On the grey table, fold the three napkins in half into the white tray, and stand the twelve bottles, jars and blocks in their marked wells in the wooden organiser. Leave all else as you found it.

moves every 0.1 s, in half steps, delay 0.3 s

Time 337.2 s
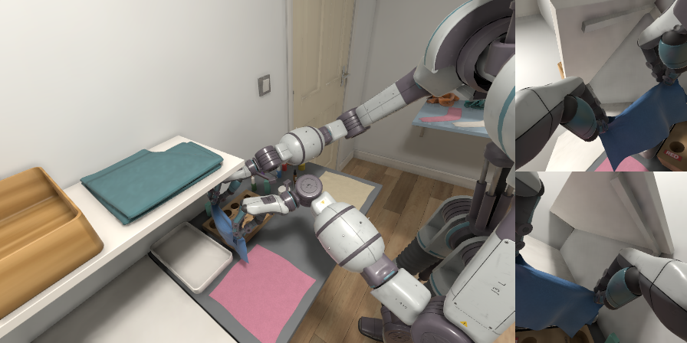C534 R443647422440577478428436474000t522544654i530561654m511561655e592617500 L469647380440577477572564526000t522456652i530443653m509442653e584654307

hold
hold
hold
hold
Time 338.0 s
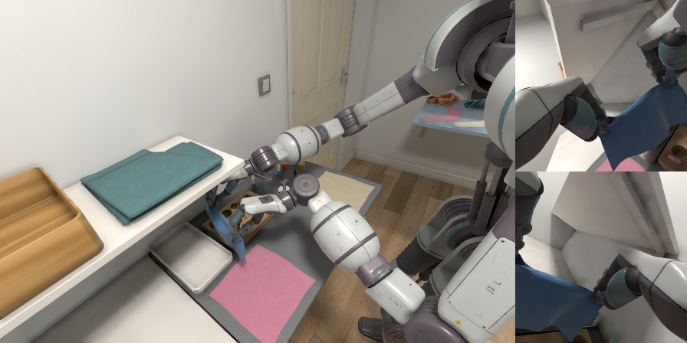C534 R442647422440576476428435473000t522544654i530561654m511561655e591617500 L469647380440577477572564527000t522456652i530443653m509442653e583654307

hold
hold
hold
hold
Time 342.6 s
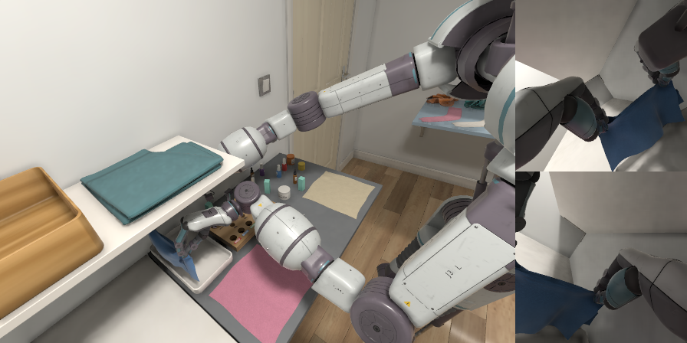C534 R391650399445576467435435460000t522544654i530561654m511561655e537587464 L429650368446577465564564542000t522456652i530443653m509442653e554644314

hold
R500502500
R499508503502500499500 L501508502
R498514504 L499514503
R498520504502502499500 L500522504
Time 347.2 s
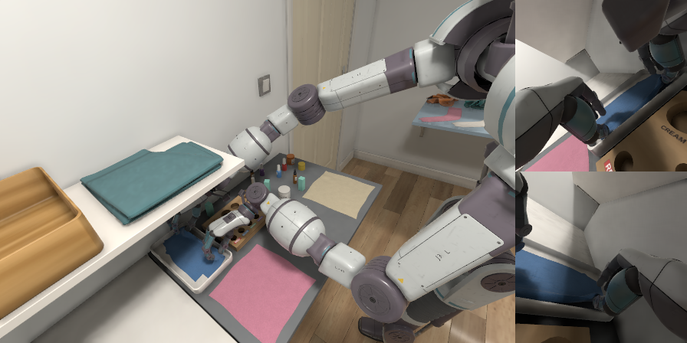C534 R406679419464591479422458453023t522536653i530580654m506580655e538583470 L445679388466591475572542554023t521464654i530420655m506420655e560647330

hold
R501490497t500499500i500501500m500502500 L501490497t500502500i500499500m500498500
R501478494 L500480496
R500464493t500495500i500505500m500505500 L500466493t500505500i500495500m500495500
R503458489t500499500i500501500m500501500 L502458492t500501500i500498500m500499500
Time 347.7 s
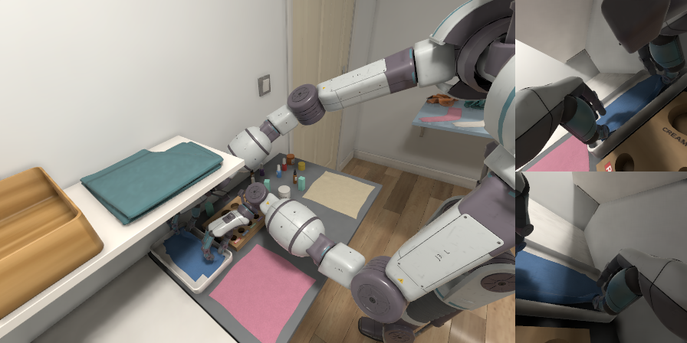C534 R406679419464591479422458453023t521536654i530580654m506579655e538583471 L445679388466591475572542554023t521464653i530420655m506421655e560648330

R504454488498500501500t500497500i500504500m500503500 L503454489498500501500t500503500i500496500m500496500
R506456487t500494500i500506500m500506500 L503454486t500506500i500494500m500494500e489496483
R505456485497498502500t500492500i500508500m500508500 L504458483497500502500t500508500i500493500m500492500
R503454482496496505500 L503456482498500504500m500495500
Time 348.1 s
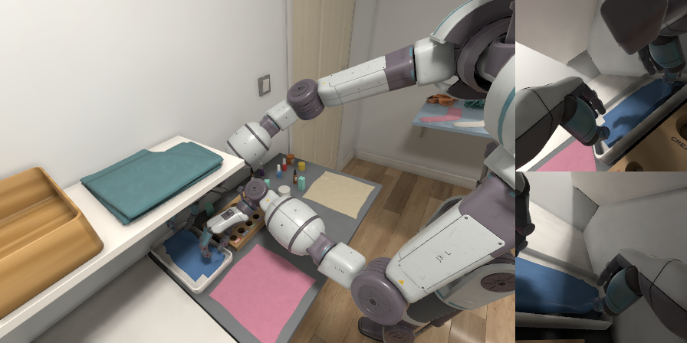C534 R407671417463591479422458453029t521533654i530582654m506583655e538577476 L445671386466591475572542554030t521467653i530417655m506417655e560647328

R506458480 L506458480498500504500
R508460479498496504500 L508460479495500503500
R504466483 L506468482
R504480488498498501500 L504480488498500501500
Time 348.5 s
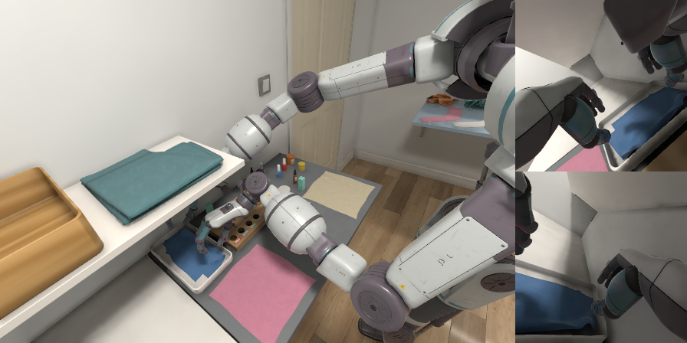C534 R408662414462589477424455453044t521526654i530590655m506591655e539573481 L445662383464589474572545554044t521474653i530410655m506409655e559647324

R502492492 L502490496
R500496500498500501500
R500500500 L498500501
hold
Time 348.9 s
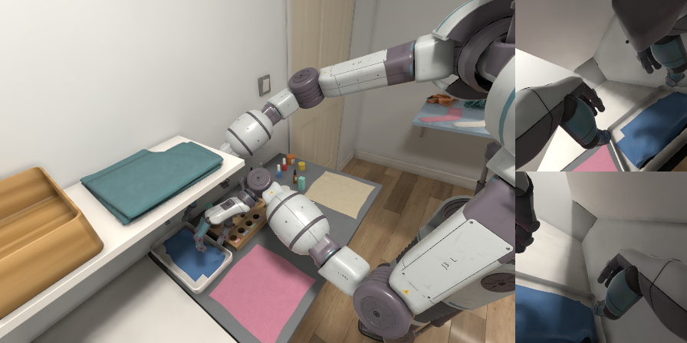C534 R409656410461589475425453452045t521526654i530591655m506591655e540571483 L447656379463588472571547553045t521475653i530410655m506409655e559647322

R500500500 L499502498t500501500i499499500m500499500
R503498505t500499500i500501500m500501500 L493510497503500498500
R508500509i499500500m500501500 L488524491506498494500i500499500
R512500516t500497500i500503500m500503500 L481534488508496490500t500502500i500497500m500498500
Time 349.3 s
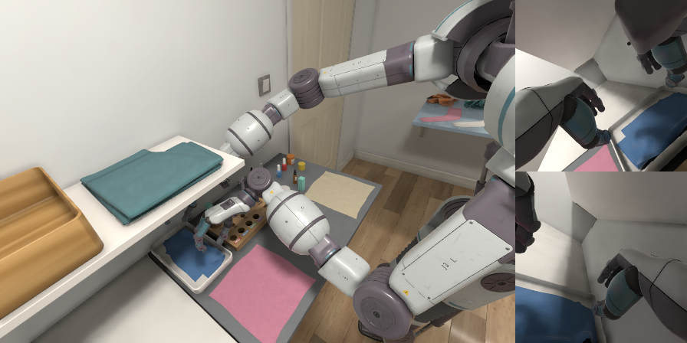C534 R409656410460588475425453453045t521526654i530591655m506591655e540572483 L447656379463588472571547553045t521475653i530410655m506409655e559647322

R514502519t500499500i500501500m500501500 L477540489509496488500t500501500i500499500m500499500e490496504
R516500523t500496500i500504500m500503500 L473542491509496485500t500504500i500496500m500496500
R520502521500498500500t500499500i500501500m500501500 L470542490511496484500t500501500i500499500m500499500
R521502522t500496500i500503500m500503500 L469540496516496483500t500504500i500497500m500497500
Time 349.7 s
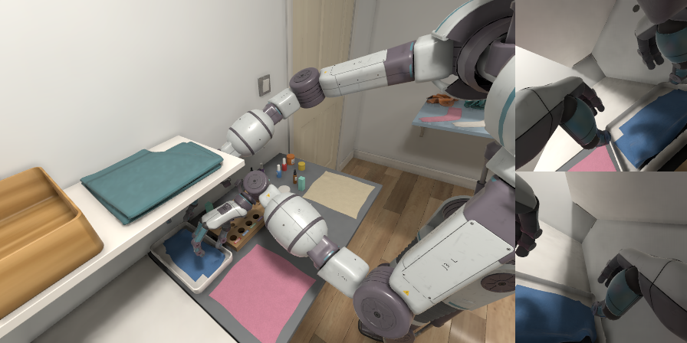C534 R411656413460588475426453453048t521524653i530592655m506593655e542572486 L444662378468591475572541556049t521476653i530407655m506407655e558647323

R523504521500496500500t500499500i500501500m500501500 L468538498518496480500t501501500i500499500m500499500
R524504523t500496500i500503500m500503500 L466534502520496478500t501503500i500497500m500497500
R523504521500496500500t501499500i500501500m500501500 L466530502518494480500t500501500i500499500m500499500
R523508519t501497500i500502500m500502500 L470532505518494480500t500503500i500498500m500498500e460476511
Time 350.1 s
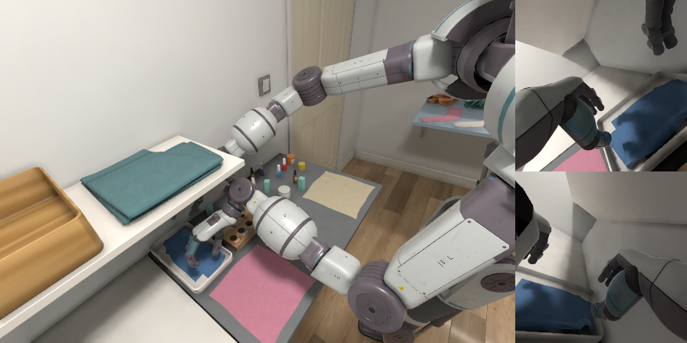C534 R415656417460588474426453452054t521521653i530595655m506595655e546572492 L438671377480597483575526561054t521479653i530405655m506405655e554645327

R522506517499496498500 L470528509518496480500t500502500e452472499
R518504515 L473524505517498482500e459474502
R516504511500496500500i500501500 L478522506516498483500e472480512
R514504510 L485516507513498487500
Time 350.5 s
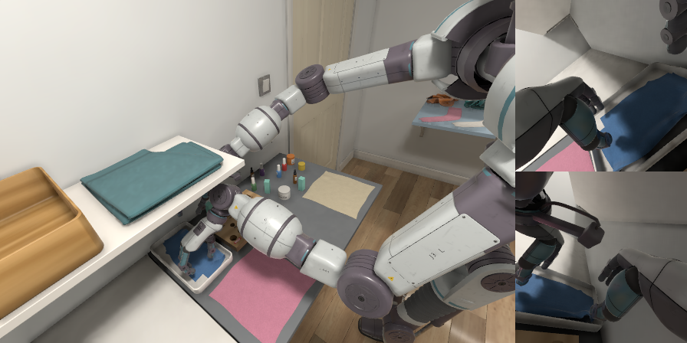C534 R420657422461588474427453450058t522519653i530597655m506597655e549571496 L432678378496600496575505566058t521481653i530403655m506403655e546640331

R510502508 L488510507509498492500
L493504504504500495500
hold
Lm500498500
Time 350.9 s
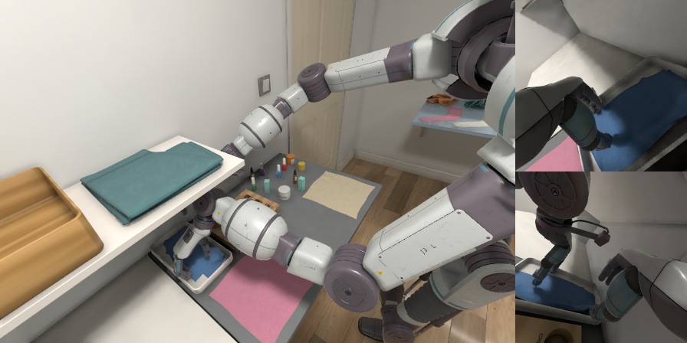C534 R423658424461588473428453449060t522518653i530598655m506598655e551571499 L428682380507600507573490567059t521482653i530402655m506403655e542637333

hold
hold
hold
L500502500m501498499
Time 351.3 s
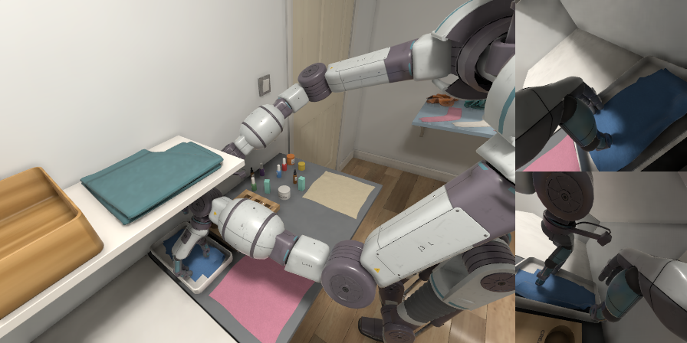C534 R423658424461588473428453449060t522518653i530598655m506598655e551571499 L428683381509599508573488567059t521482653i530402655m506403655e541636334

hold
L500502500m500499500
L500502500m500500501
Lm499501501
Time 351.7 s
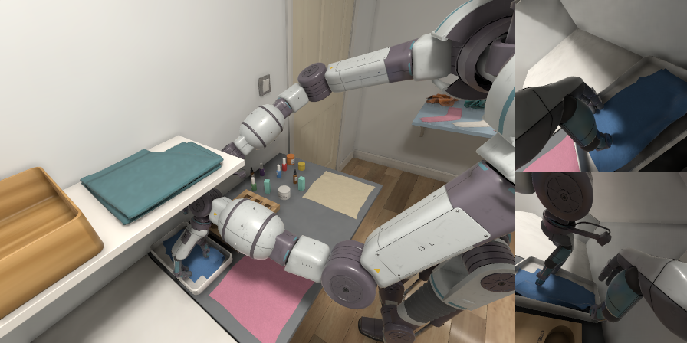C534 R423658424461588473428453449060t522518653i530598655m506598655e551571499 L428683381509599508573488567060t521482653i530402655m506401654e541636333

L500502500
L500502500m500501500
L500502500
L500502500
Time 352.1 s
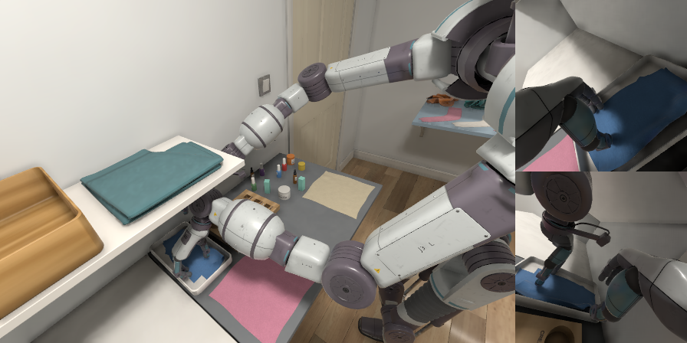C534 R423658424461588473428453449060t522518653i530598655m506598655e551571499 L428683381509599508573488567060t521482653i530402655m506401655e541636333

L500502500
L500502500
hold
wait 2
L500502500i500499500
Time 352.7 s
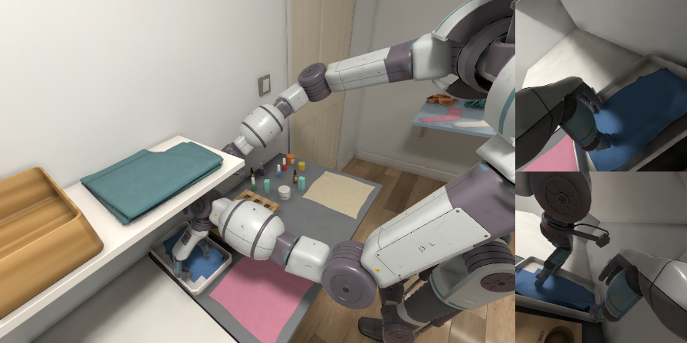C534 R423658424461588473428453449060t522518653i530598655m506598655e551571499 L428684381509599508573489567060t521482653i530402655m506402655e541636334

hold
hold
L500504500
hold
L500502500
hold
hold
Li500499499
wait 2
L500502500
R500500500 L504502500i500500501m499500500
L506502499
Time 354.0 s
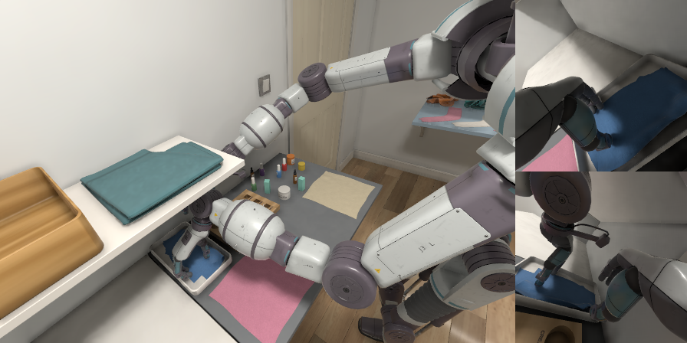C534 R423658424461588473428453449060t522518653i530598655m506598655e551571499 L428684380509599507573489567060t521482653i530401654m506402655e541636334

L508502497
L510504496
L510504496i500501500m501500500
L510504496
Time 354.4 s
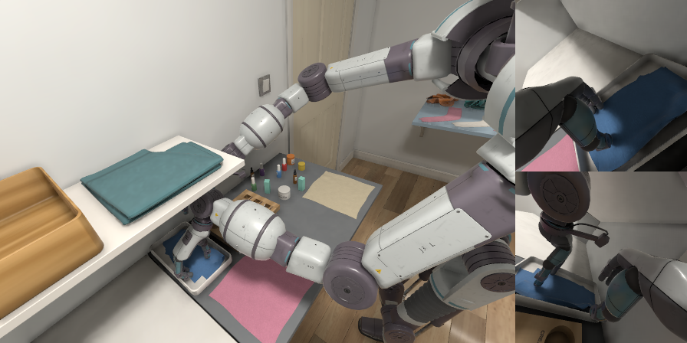C534 R423658424461588473428453449060t522518653i530598655m506598655e551571499 L429684380509599507573489567060t521482653i530401655m505402654e542637333

L511502498
L509502499
L509502499
L510504496
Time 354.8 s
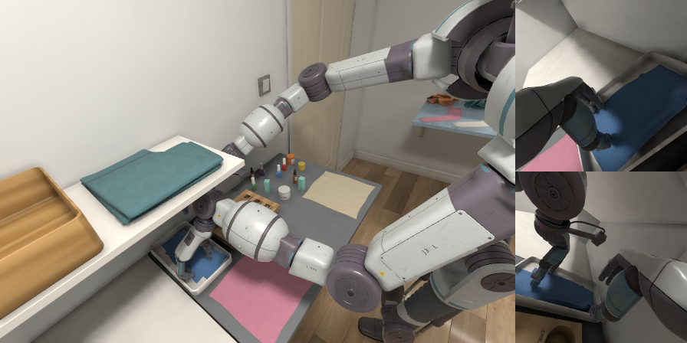C534 R423658424461588473428453449060t522518653i530598655m506598655e551571499 L431684380508599507573489567060t521482653i530402655m506402654e544638332

L510504496
L510502496
L511502498
L509504499i500499500
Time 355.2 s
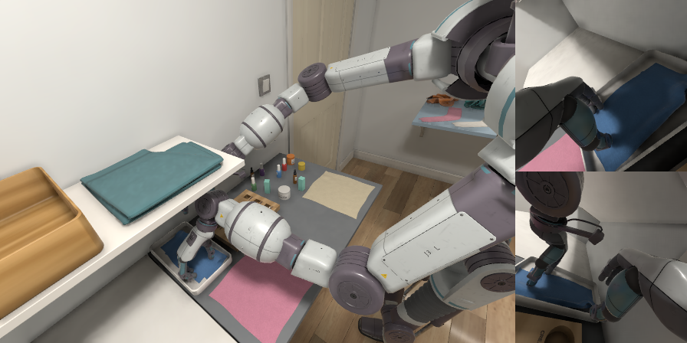C534 R423658424461588473428453449060t522518653i530598655m506598655e551571499 L433684379508599507573489567060t521482653i530402655m506402654e546639331

L508504497
L510502496
L511502498
L509504499
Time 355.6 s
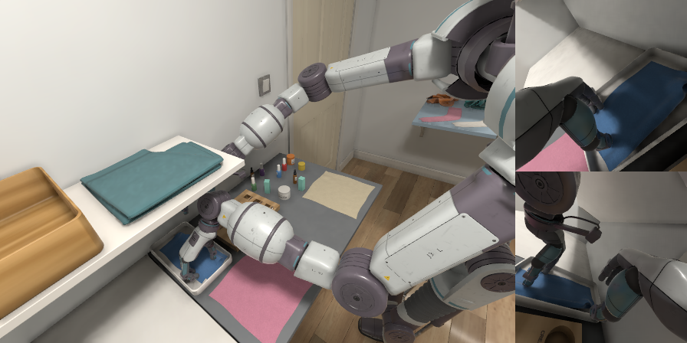C534 R423658424461588473428453449060t522518653i530598655m506598655e551571499 L434684379508599507573489567060t521482653i530402655m506402654e547640331

L506504499
hold
hold
hold
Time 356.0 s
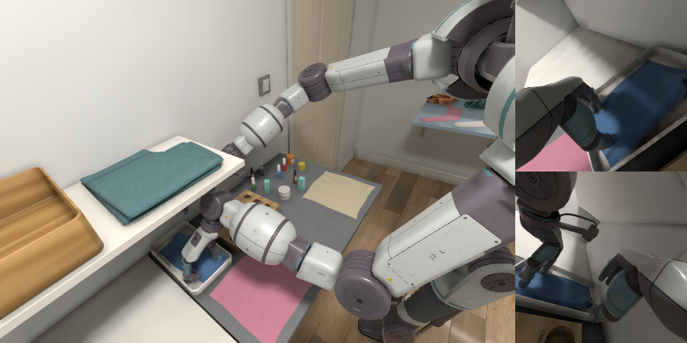C534 R423658424461588473428453449060t522518653i530598655m506598655e551571499 L436684378508599507573489567060t521482653i530401654m506402654e548641330

R499500498t500501500i500499500m500499500 L501488502498498501500t500499500i500501500m500501500
R500500496t500502500i500498500 L504472502496498505500t500495500i500503500
R500500493501498497500t500505500i500497500m500498500 L508460502492498510500t501487499i500508499m500504499
R499500491t500501500i500499500m500499500 L514460500488498512500t501479497i500514499m500507499
R499502487502496499500 L523464500486498516500t500503500i500499500m499500500
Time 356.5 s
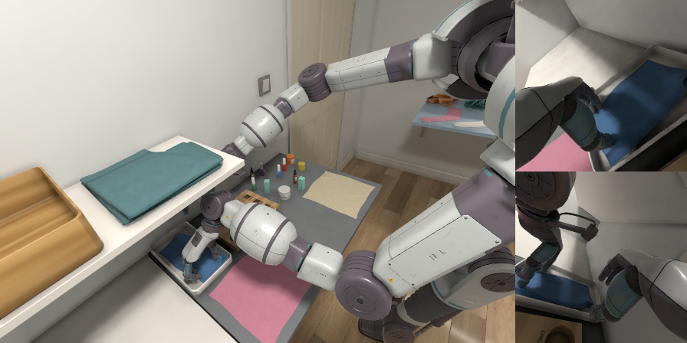C534 R423658424462588473428453449059t522518653i530598655m506597655e551571499 L437682378507600506573490568059t521482653i530402654m506403654e549642330

R501508483502494496500 L530468495483498518500i500494501m500497501
R499506479502494496500 L540476492481496519500
R498504478502496496500 L542478488483496518500m500499500
R505508474504494495500 L546484488487496513500e525514473
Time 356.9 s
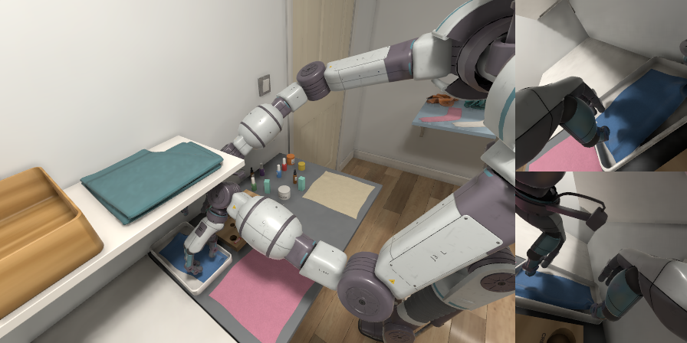C534 R423659422463589472429454447056t522520654i530596655m506596655e548568496 L440674378497600498572504569044t522472652i530409654m506406654e552643328

R507508470504492495500 L549486484489496509500t500501500
R513510464506492494500 L553486479
R520514457507490493500 L559490478495498503500
R524512455507490493500 L561490477497496502500
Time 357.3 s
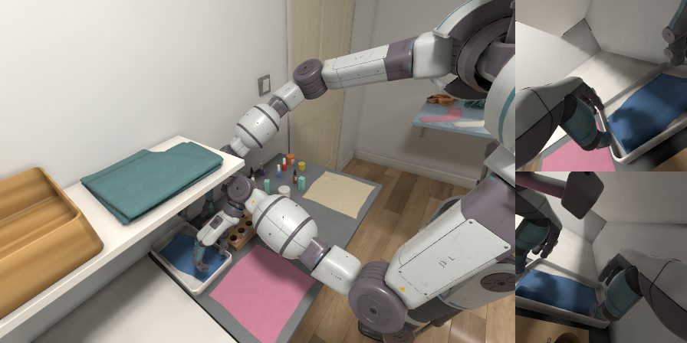C534 R424660417467591473430458442056t522520653i530596655m506596655e544565492 L448669375485598487569520570055t522480653i530404655m506404654e558647322

R522510456505492492500 L556492477497496502500
R521510466504494495500 L545496482e525508475
R515508474502496496500 L534500486497498499500
R509504488 L516500492
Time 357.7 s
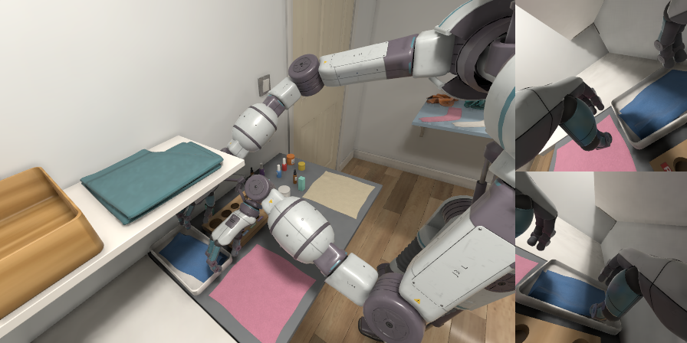C534 R428662408473593475432463436056t522520653i530596655m506596655e539560487 L460666370483597484567524571055t521480653i530404655m506404654e566650317

L506502499
R501502502
hold
R501502497 L502500499
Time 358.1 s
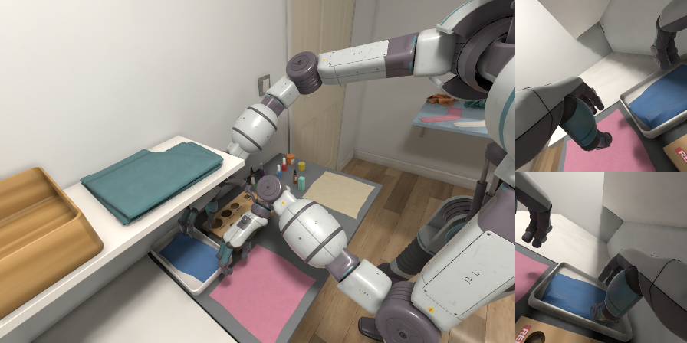C534 R431664403476594476433466434056t522520653i530596655m506596655e538558486 L466666367482597482566525571056t521480653i530404655m506404654e569651314

R508506490502498499500 L510502494
R520508483503498498500 L522506486502500499500
R531512474503498498500 L534508479502500496500
R537514468503496498500 L540510473502498496500
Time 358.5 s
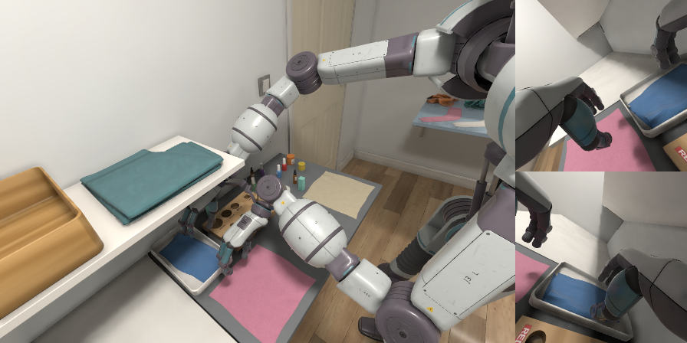C534 R431664403476594476433466434056t522520653i530596655m506596655e538558485 L467666368483597482566525571056t521480653i530404655m506404654e569651314

R543518464504496495500 L547512469504498495500
R546520460504496495500 L548514468504498495500
R546520460504496495500 L551516468504498495500e562514485
R546522460506496494500 L551518468504498495500e571516494
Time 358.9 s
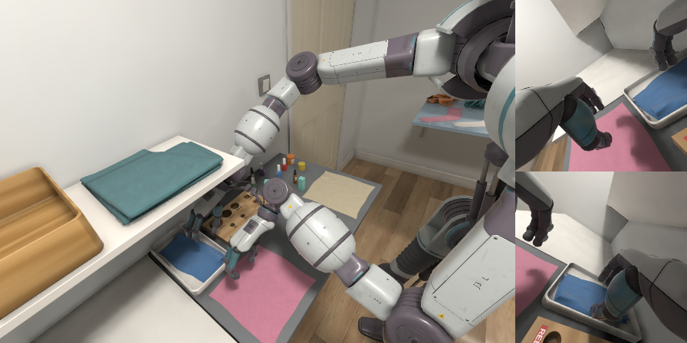C534 R438667397478595478434469432056t522520653i530596655m506596655e538558485 L474668363485597484566522572056t521480653i530404655m506404654e577653309

R549520461507496493500 L550518467504496495500
R547520459509494492500 L549516465504496495500
R546522457511494491500 L552520463506496494500
R546522457513494490500 L551522461507496493500
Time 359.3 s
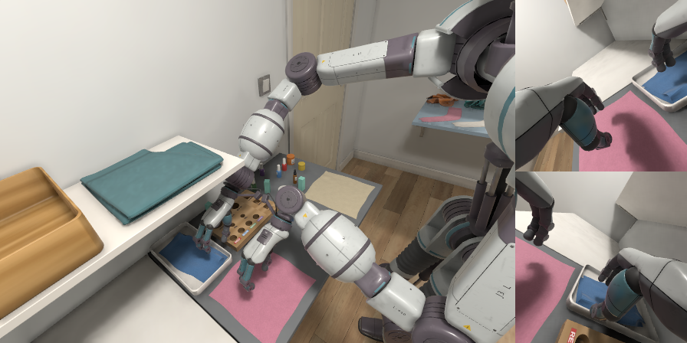C534 R448671389482597481435474429056t522520653i530596655m506596655e537558483 L485671356488598487566517573056t521480653i530404655m506404654e590656306

R547524459512494488500 L546524464509496492500e548498468
R539526464513494490500 L540526470509496492500
R530532472514496489500 L530534477506498491500
R521536480513500487500 L522540482506500491500
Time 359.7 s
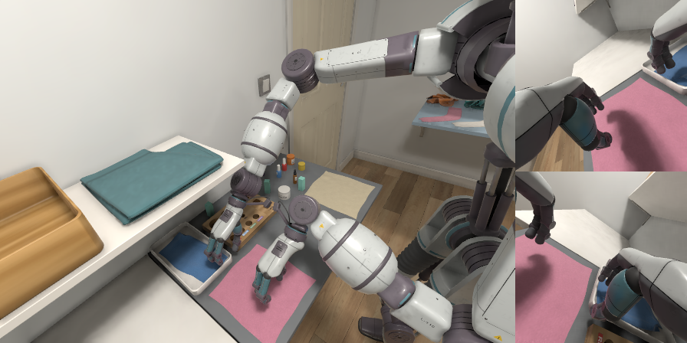C534 R458676380489599488436484425056t522520653i530596655m506596655e531552475 L496676349493599492564511576056t521480653i530404655m506404654e602656299

R510532486513500490500 L512536488507500493500
R506528491509500492500 L507530493
R502514496 L503516498502500499500
L503506501502500499500
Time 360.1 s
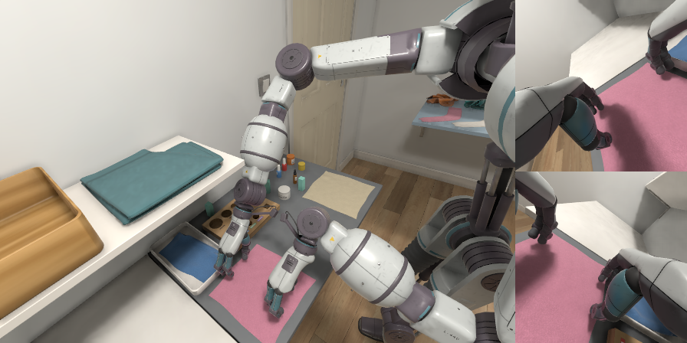C534 R464682376496600496437494423056t522520653i530596655m506596655e526548464 L502682345498600497564504577056t521480653i530404655m506404654e608655296

hold
hold
R500502500
L499502498
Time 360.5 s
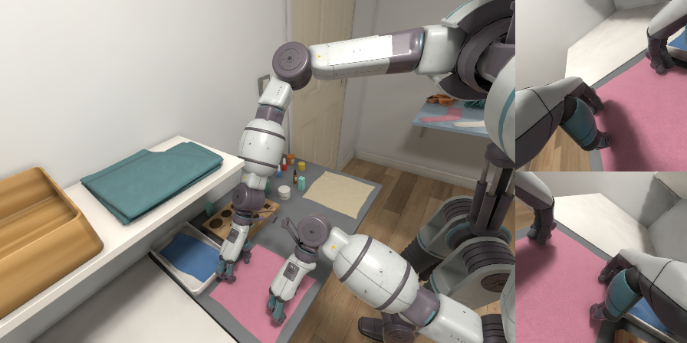C534 R465686375500600499437500422056t522520653i530596655m506597655e524546457 L503686344500600500564500577056t521480653i530404655m506404654e610655296

R500504500 L500504500
L500504500
L498504501
L498504501
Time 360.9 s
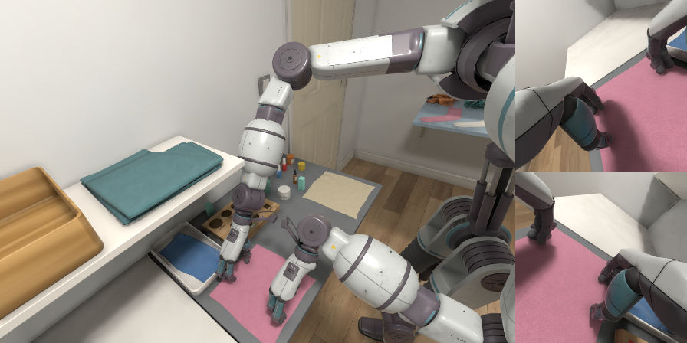C534 R465686375500600499437499422056t522520653i530596655m506596655e524546457 L503686344500600500564500577056t521480653i530404655m506404654e610655296

L500506500
R500506500 Li500499500
Rt500502500i500498500m500498500 L500504500t500499500i500502500m500501500
R500504500t500505500i500495500m500495500 Lt500495500i500505500m500505500
hold
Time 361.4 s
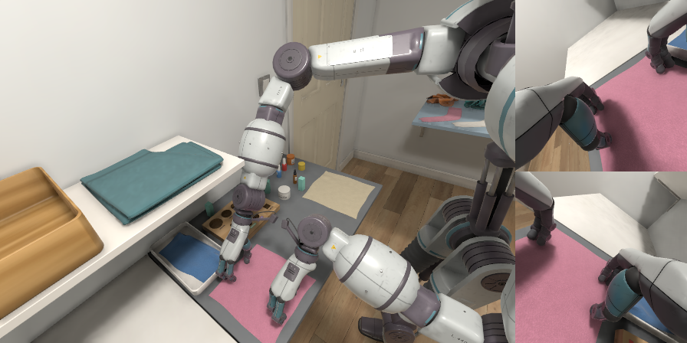C534 R465686375500600499437499422056t522520653i530596655m506596654e524546457 L503686344499600499564501577055t521480653i530404655m506404654e611655296

Rt500505500i500495500m501500500 Li500505500m500505500
R501504502t500505500i500495500m500501500 Lt500496500i500506500m500504500
Rt500505500i500495500 Lm500504500
Rt500505500i500495500 Lt500496500i500501499m500504500
Rt500506500i500494500 L499504503t500497500m500504500
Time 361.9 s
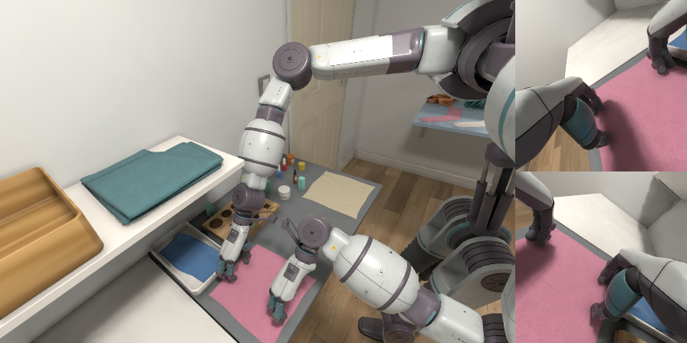C534 R465686375500600500437499422050t522522654i530590655m506596654e524546457 L503686344499600499564501577048t522476653i530406655m506410654e611655296

R500502500t500506500i500494500 Lt500496500m500504500
Rt500506499i500493499 Lm500504500
Rt500506499i500492499 Lt500496500m500504500
R498504501t500506500 Lt500496500i500499500m500504500
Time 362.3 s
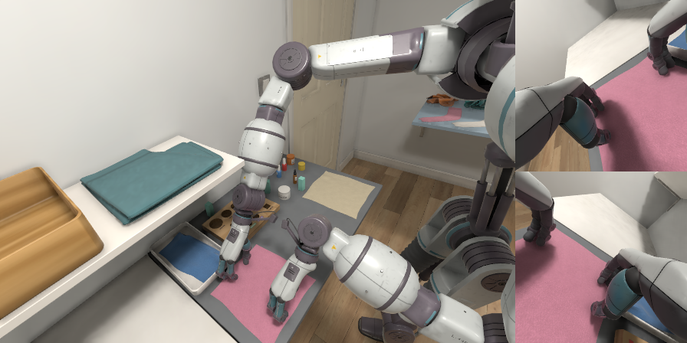C534 R465686375500600499437499422045t522526654i530587655m506596655e524546457 L503686344500600500564501577042t521473653i530407654m506415654e611655296

Rt500504500i500495500 Lt500495500m500505500
Rt500499500i500496500 Lt500495500m500505500
Ri500496500 Lt500494499m500505500
Ri500495500 Lt500493499m500505500
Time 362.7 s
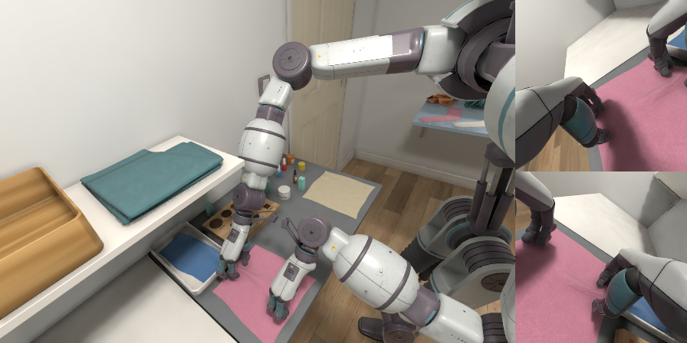C534 R465686375500600500437500422036t522531654i530579654m506596654e524546456 L503686344500600500564500577038t521472653i530406654m506419654e611655296

Ri500496500 Li500499500m500505500
R500506500i500495500 Lm500505500
Ri500495500 Lt500496500m500505500
Ri500495500 Lm500505500
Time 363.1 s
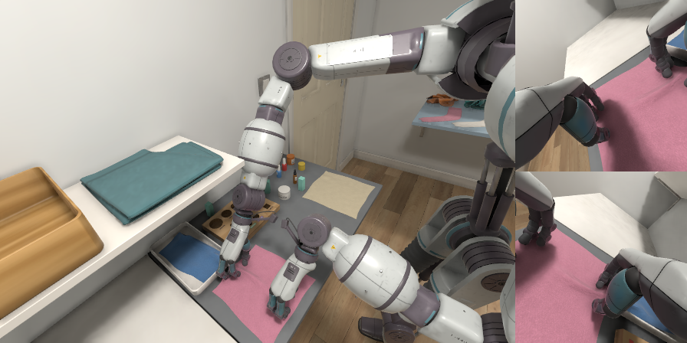C534 R465686375500600500437500422034t522531653i530574655m506596654e523546456 L503686344500600500564500577032t521468653i530406654m506426654e610655296

Ri500494500 Lt500496500m500505500
R501506502i500493499 L500506500t500495500m500505500
Ri500492499 Lt500494500m500505500
R501506502t500507499i500493498m500498500 L499504498t500493500m500505500
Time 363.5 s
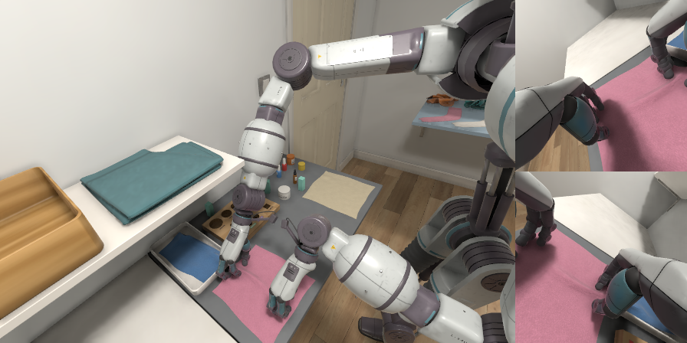C534 R465686375500600499437499422033t522530653i530570655m506596654e524546457 L503686344500600500564500577027t521466653i530405654m506432655e610655296

Rt501522494i499485493m500493498 Lt500493500m500504500
Rt503535489i499477489m501487497 Lt500491499
Rt504533487i499479489m501488497 Lt500490499
Rt504529488i499479490m500492498 Lt500489499
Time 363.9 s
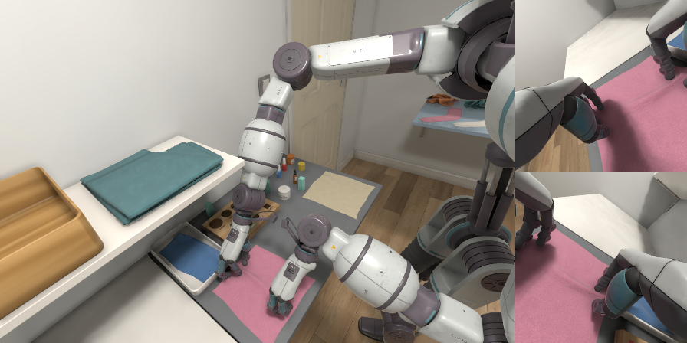C534 R465686375500600499437499422026t522532653i530563655m506595654e524546457 L503686344500600500564500577022t521464654i530405654m506438655e611655296

Rt505529488i499477489m500495499 L498504497t501490499
R498504501i498477489m500496500 Lt501489499
Rt506528489m500496500 Lt500491499
R500506500t507529488i498477488m500496500 Lt500491499
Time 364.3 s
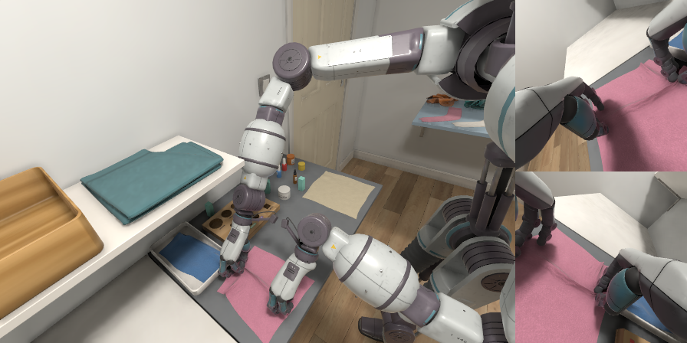C534 R465686375500600500437500422004t520546650i530559653m506581651e524547457 L503686344500600500564500577016t521458655i530405654m506439655e611655296

Rt507529487m500496499 Lt500490497i500503500m500502499
Rt508528488 L499506498t502478491i499512498m501507496
Rm500498499 Lt504466484i499521496m501511494
R500506500m500498500 Lt503467482i500521495m501512493
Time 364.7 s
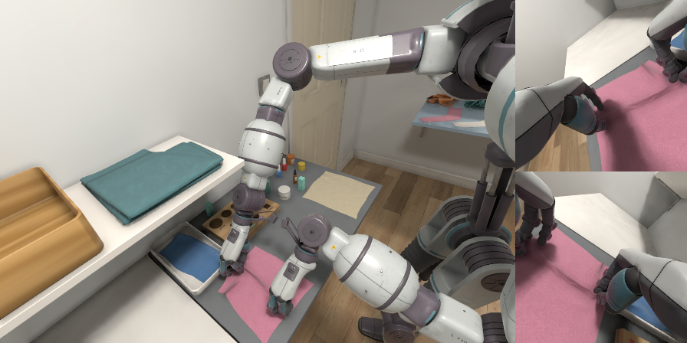C534 R465686375500600499437500422000t517550649i530559654m506576651e524547457 L503686344500600500564500577007t522450654i530405654m506439655e611655296

Rt510523490 Lt502480489
L500502500
Rm500496499 L500504500
L500506500m499504498
